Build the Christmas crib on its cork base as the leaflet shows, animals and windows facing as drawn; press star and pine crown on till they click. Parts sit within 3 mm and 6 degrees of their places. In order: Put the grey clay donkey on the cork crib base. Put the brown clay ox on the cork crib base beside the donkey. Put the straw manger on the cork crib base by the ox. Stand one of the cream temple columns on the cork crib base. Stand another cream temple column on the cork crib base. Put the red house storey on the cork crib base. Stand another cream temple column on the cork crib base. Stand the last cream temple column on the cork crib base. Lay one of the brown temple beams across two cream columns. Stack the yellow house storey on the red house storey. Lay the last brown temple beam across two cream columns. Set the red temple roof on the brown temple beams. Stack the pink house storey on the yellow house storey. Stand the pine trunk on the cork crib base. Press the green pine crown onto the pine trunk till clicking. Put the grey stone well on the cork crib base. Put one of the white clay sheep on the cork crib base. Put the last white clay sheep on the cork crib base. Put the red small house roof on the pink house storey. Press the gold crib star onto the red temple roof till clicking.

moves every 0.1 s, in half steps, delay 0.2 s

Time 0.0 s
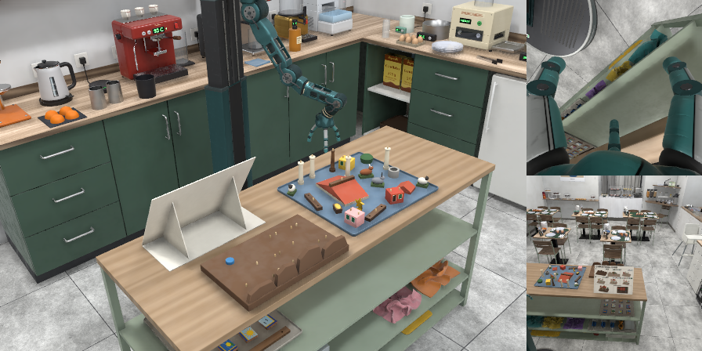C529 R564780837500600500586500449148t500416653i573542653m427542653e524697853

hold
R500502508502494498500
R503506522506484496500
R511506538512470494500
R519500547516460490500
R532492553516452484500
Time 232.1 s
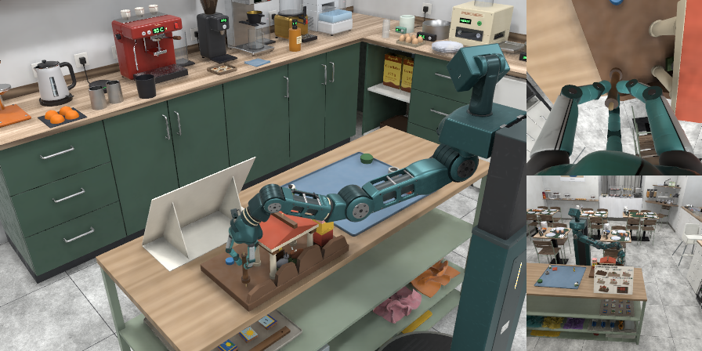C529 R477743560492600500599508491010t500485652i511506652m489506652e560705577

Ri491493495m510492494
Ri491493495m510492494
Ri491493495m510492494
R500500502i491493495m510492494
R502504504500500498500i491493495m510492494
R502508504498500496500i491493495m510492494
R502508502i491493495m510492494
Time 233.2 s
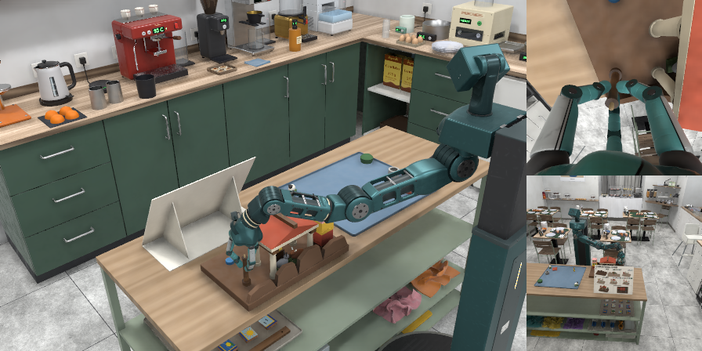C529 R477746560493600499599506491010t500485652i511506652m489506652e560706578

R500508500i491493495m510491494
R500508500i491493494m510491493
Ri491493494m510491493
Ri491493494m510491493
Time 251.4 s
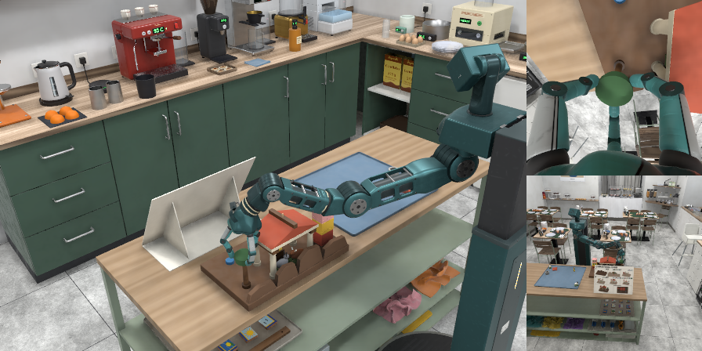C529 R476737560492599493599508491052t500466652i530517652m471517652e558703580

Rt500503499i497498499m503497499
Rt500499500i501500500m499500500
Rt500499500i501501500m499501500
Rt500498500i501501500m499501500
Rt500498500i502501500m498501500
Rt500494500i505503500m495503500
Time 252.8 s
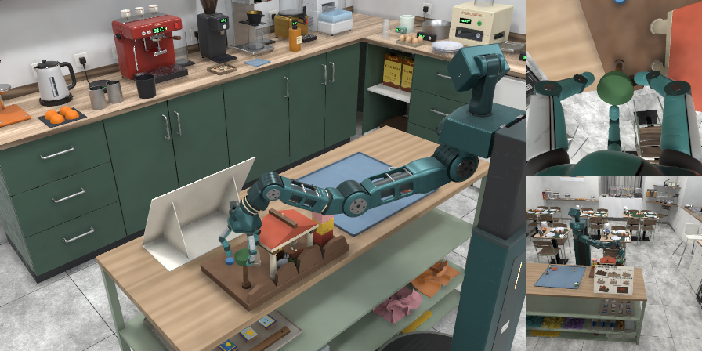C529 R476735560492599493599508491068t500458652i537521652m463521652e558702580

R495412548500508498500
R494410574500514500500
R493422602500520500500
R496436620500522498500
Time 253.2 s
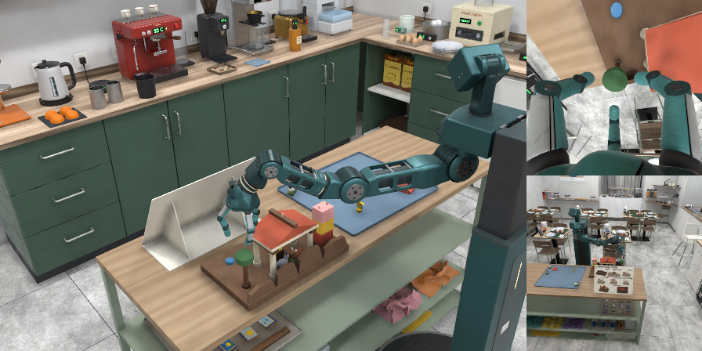C529 R476718567492599493599507487068t500458652i537521652m463521652e556692582

R500452632502524498500
R506462634502526498500m501500500
R512472636502526498500t500504500i495497500m505497499
R518478638500526498500t500501500i499499500m501499500
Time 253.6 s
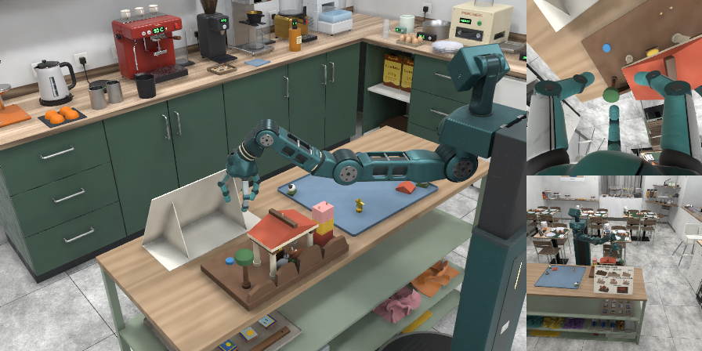C529 R475706592492600495595506470068t500458652i537521652m463521652e554683594

R524484637500526498500t500504500i494497499m506497499
R530488635502526498500t500500501i501500500m499500500
R538492633502526498500
R544494633502528498500t500499500i502501501m498501501
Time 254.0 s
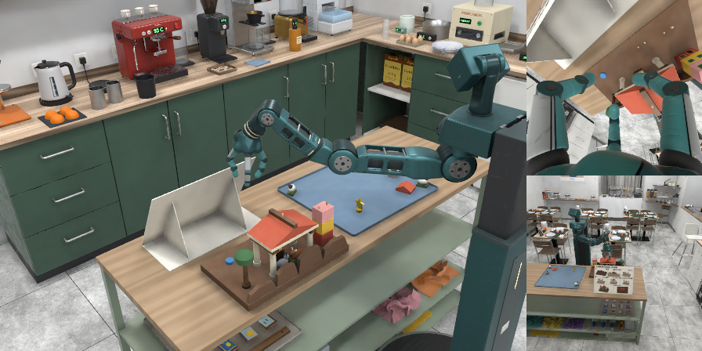C529 R480701621492600496588505453061t500461652i533519652m467519652e554682608

R548496631500528498500
R554498628500528498500t500501500i500500501
R562500626500528498500
R568502622502526498500i499499500m501499500
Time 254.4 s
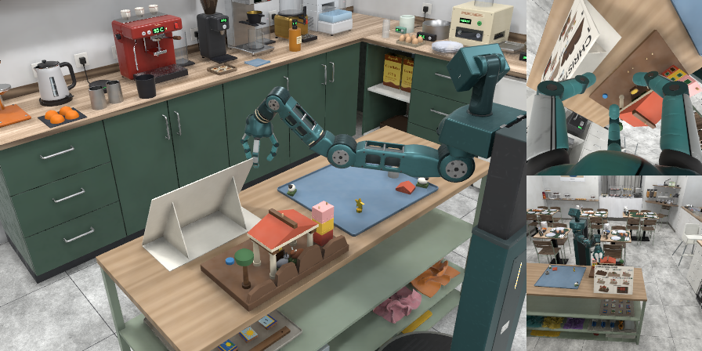C529 R489700649492600498577505436064t500460652i535520652m465520653e556685623

R574504620502526498500
R577508616500528496500t500501500i498499500
R583510612500528496500m501499500
R589510607500528498500
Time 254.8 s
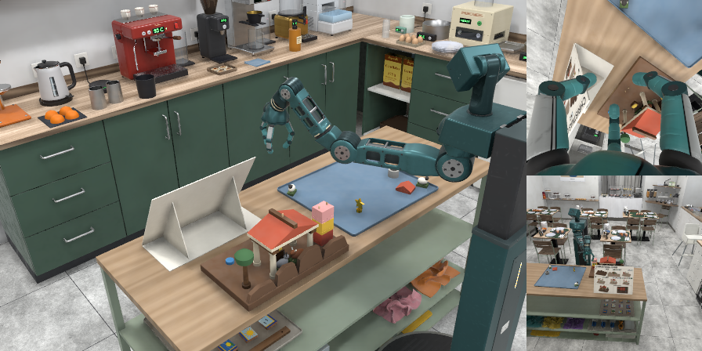C529 R504701674493600500563504422062t500461653i534520653m466520653e561689638

R595512603500528498500
R597514597500530498500t500502499i498499499m502499499
R603516591500530498500t500501500i499500500m501499500
R607518587500528498500
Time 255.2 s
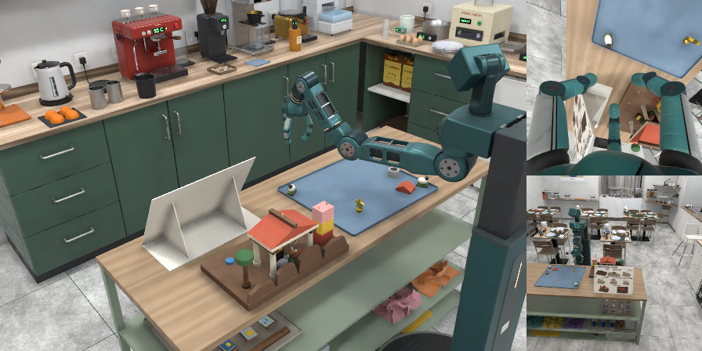C529 R523703696495600500546503411060t500462653i533519653m467519653e569693652

R612520583500528496500
R614522577500528496500
R618526569500530498500
R620528562500530498500
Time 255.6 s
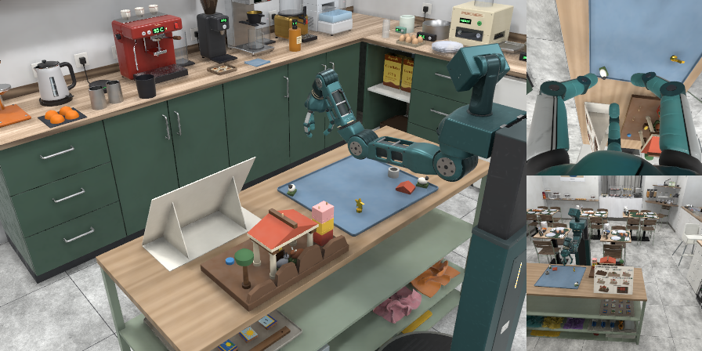C529 R546707714496600501526502404058t500463653i532519653m468519653e580699664

R622532556500528498500
R624536550498528498500
R625540544498528498500
R627544538500530496500
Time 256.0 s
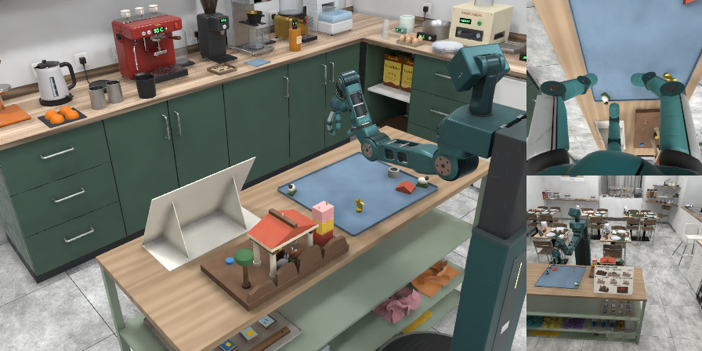C529 R571713727497600502505502400058t500463653i532519653m468519653e594706672

R627550530500530496500
R625558522498528498500
R621566516498526498500
R614574513500526498500
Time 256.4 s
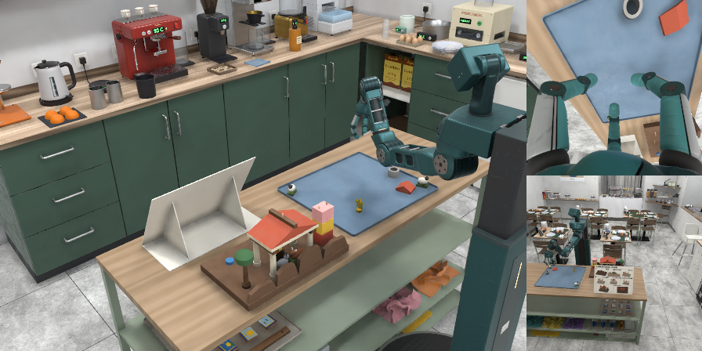C529 R598723734499600501484501401058t500463653i532519653m468519653e609716677

R598582507500522498500
R580584502498518498500
R556580498500512498500
R536574499500508498500
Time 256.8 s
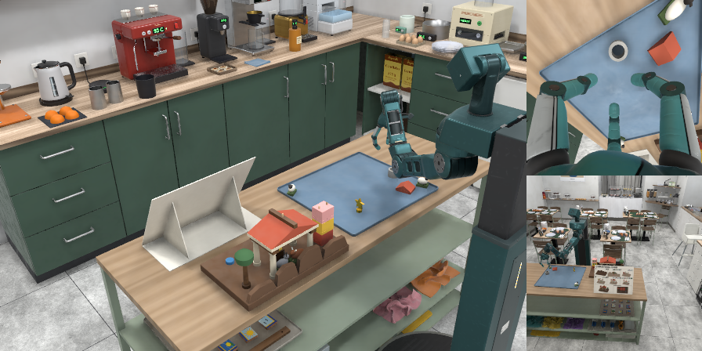C529 R620739736499600500467500405058t500463653i532519653m468519653e623728676

R520562499
R508546500500502500500
R502526498
hold
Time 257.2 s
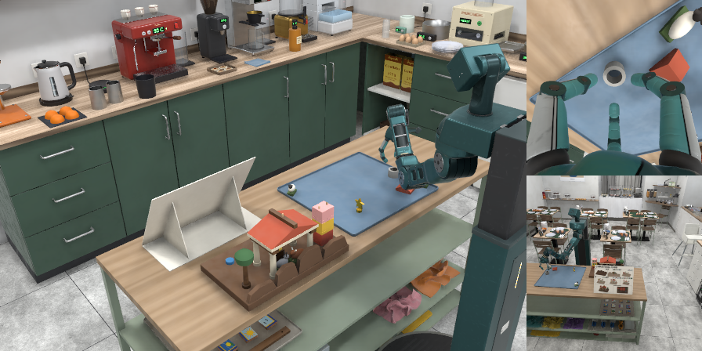C529 R627754736500600500463500407058t500463653i532519653m468519653e629738670

hold
R500500500t500501500i499499500m501500500
R500512502t500503499i496498499m504498499
R500524502t500507498i491495497m508495497
R500534500t500501500i499500500m501500500
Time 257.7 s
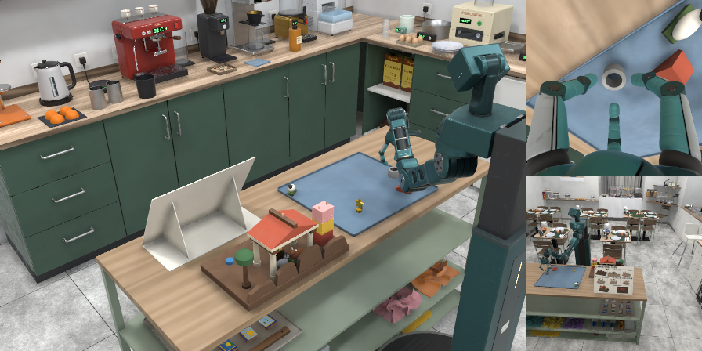C529 R628756736500600500462500407058t500463653i532519653m468519653e629740669

R500538500
R500532500
R500524500
R500518500
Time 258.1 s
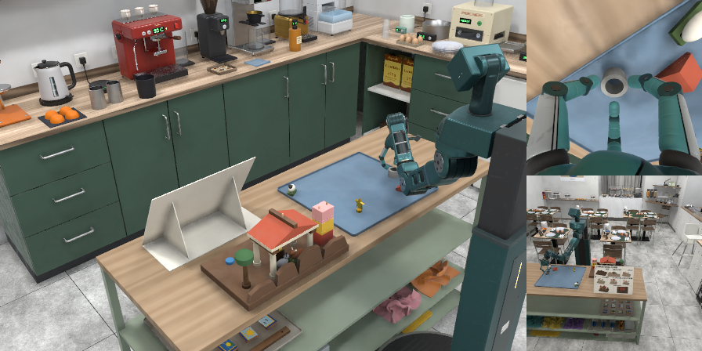C529 R628762736500600500462500407050t500466652i529516652m471517652e629742667

R500514500
R500508500
hold
hold
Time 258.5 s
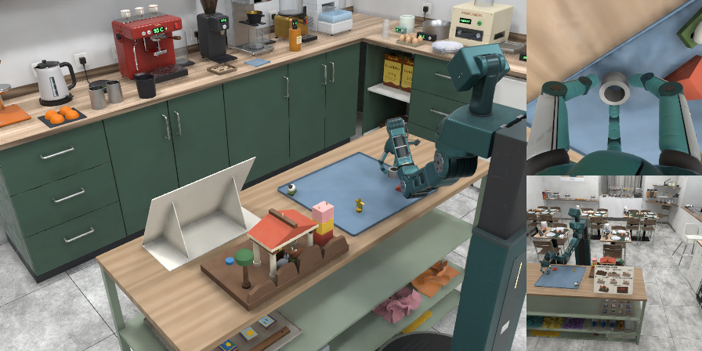C529 R628767736500600500462500407053t500465652i530517653m470517652e630744665

Rt500503500i497498500m502499500
Rt500508500i495497500m507496500
Rt500505500m509495500
Rt500505500i495497500m504497500
Rt500501500i499499500m501499500
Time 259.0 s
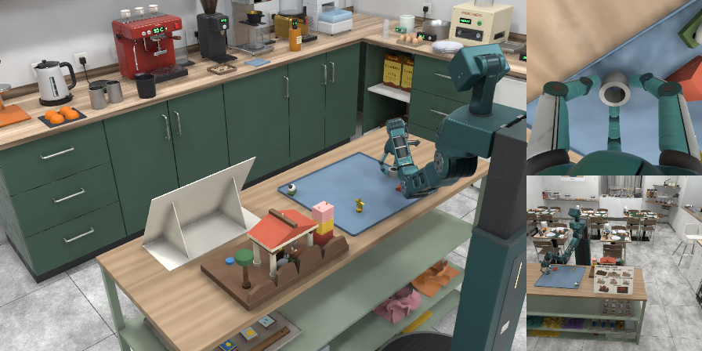C529 R628767736500600500462500407049t500468652i528516653m471516652e630744665

Rt500505499i494497498m504497498
Rt500508497i490494496m509495496
Rt500509497i488493495m512493495
hold
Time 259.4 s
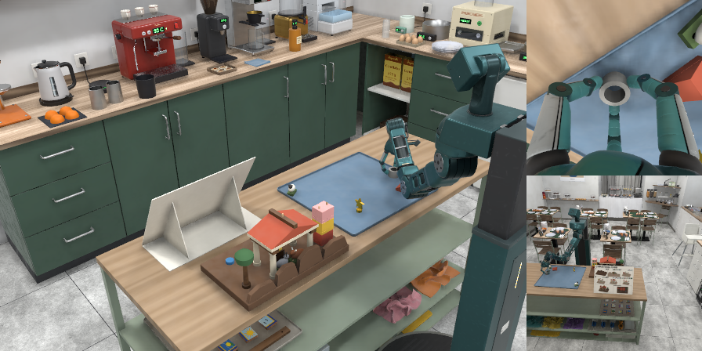C529 R628767736500600500462500407042t500471653i526515653m475515653e630744665

Rt500508497
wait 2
R500482500
R500462500
R500440500
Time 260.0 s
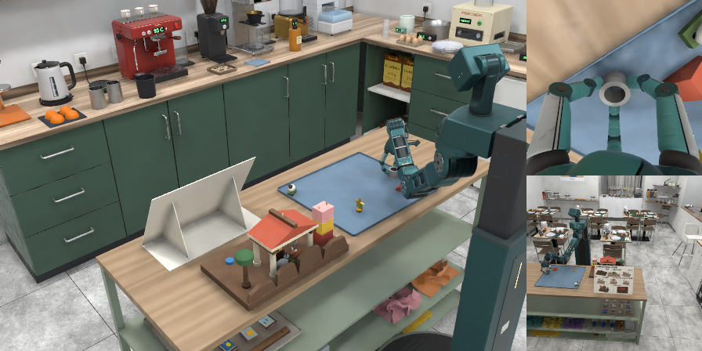C529 R628767736500600500462500407040t500472652i525515652m475514652e630744665

R500426500
R500420500
R500426500
R500440498
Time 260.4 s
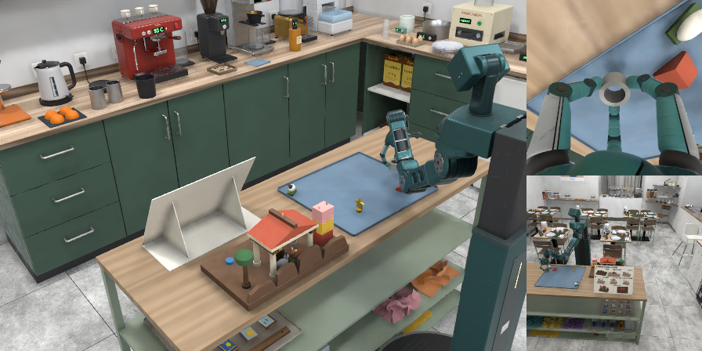C529 R628756736500600500462500407040t500472652i525515652m475514652e629739669

R500456498
R500476500
hold
hold
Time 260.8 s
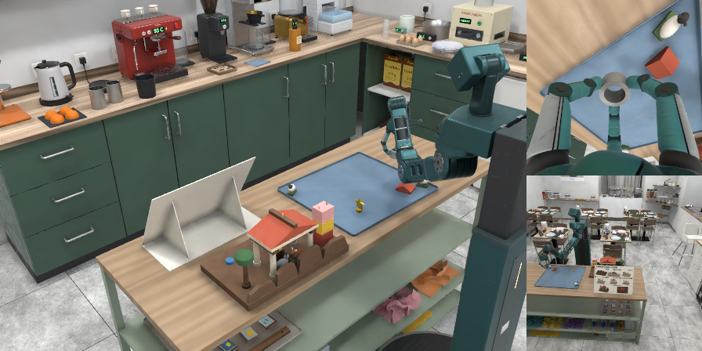C529 R628743736500600500462500407040t500472652i525515652m475514652e628732674

R500500500
B499500499
B492500495
B478500486
B462501476
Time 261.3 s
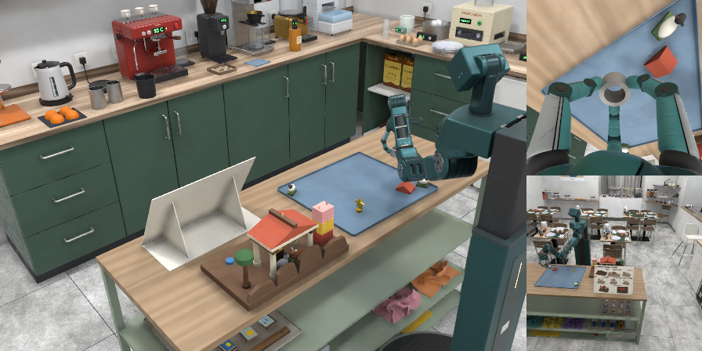C529 R628742736500600500462500407040t500472652i525515652m475514652e628732674

R510494494502502500500 B450502467
B443502463
B442502464
B446502467
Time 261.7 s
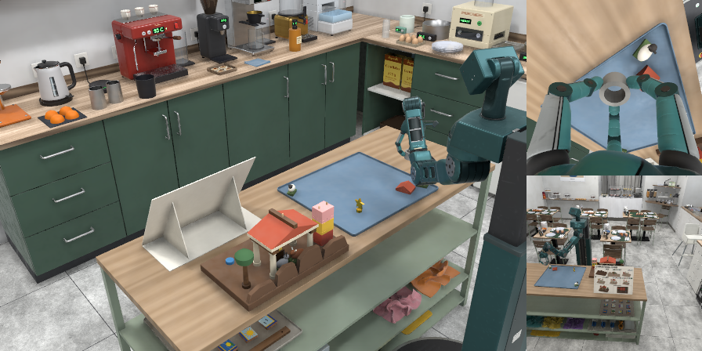C529 R646742727500600500456500410040t500472652i525515652m475514652e642732665

B455501472
B468501481
R496500502 B484500490
R494502504 B496500504
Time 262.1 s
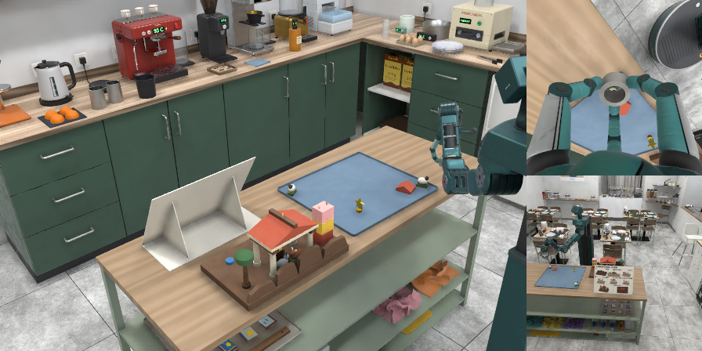C529 R674742709500600501447501415040t500472652i525515652m475514652e664732648

B501500521
R492504504 B501500539
B501500554
R498496496500498500500 B500500564
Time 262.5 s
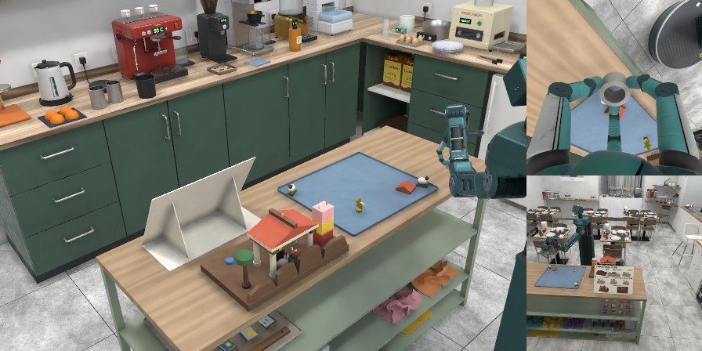C529 R674742706500600500448500415040t500472652i525515652m475514652e665732644

B500500570
B500500571
B500500567
B500500558
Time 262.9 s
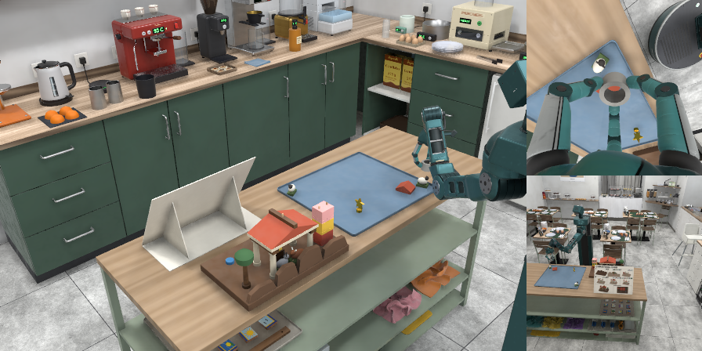C529 R648742703500600500464500407040t500472652i525515652m475514652e649732641

R502498498 B500500545
B500500528
R504500502 B501500511
B509500501
